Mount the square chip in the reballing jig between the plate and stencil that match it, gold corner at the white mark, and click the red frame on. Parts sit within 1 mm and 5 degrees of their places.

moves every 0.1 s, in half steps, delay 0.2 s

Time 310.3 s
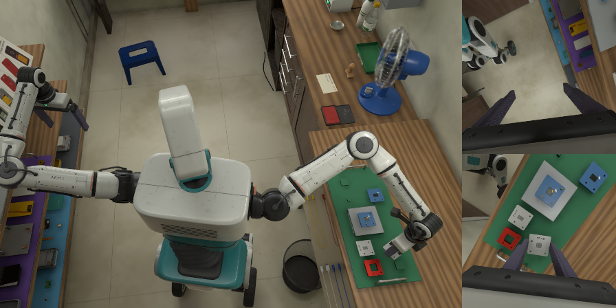C560 R636813338501600500574500567056e589717390 L342761437500600500401500514128e338713365

R450502585499410502500e442458540
R453504579499416502500e444460530
R460504569499424502500
R474506547502448501500
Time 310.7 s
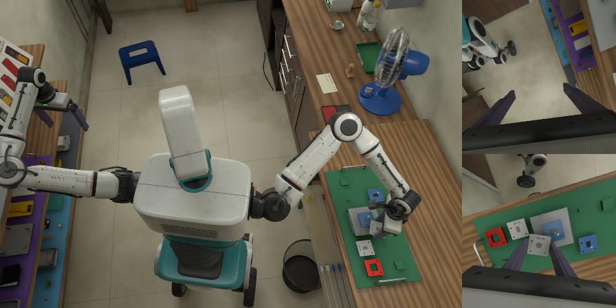C560 R626814357500600500515500599056e576708399 L342761437500600500401500514128e338713365

R485506526502472501500
hold
hold
R500500500500500500500
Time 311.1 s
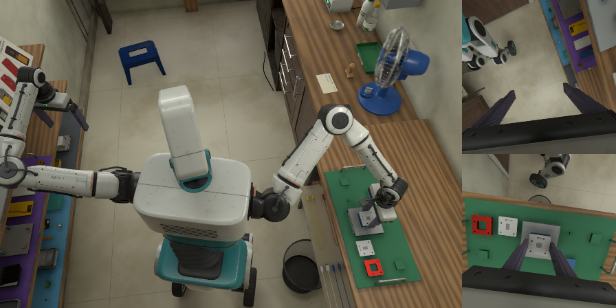C560 R622815364500600500489500599056e571706401 L343761437500600500401500514128e338713365

hold
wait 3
R501506498
R501510498
R500510500
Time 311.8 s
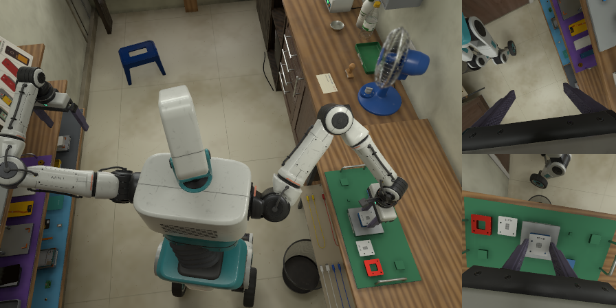C560 R622815364500600500489500599056e572706401 L342761437500600500401500514128e338713365

R498508499
R498506499
R500506500
hold
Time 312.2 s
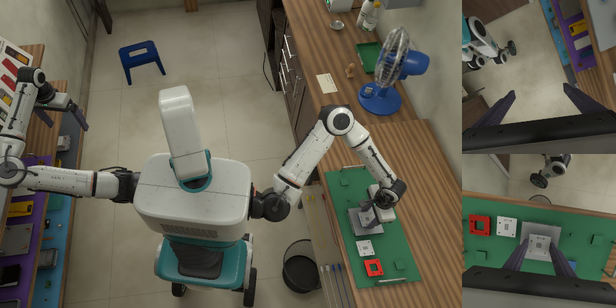C560 R622817363500600500489500599056e573707401 L342761437500600500401500514128e338713365

hold
hold
R500502500500500500512
hold
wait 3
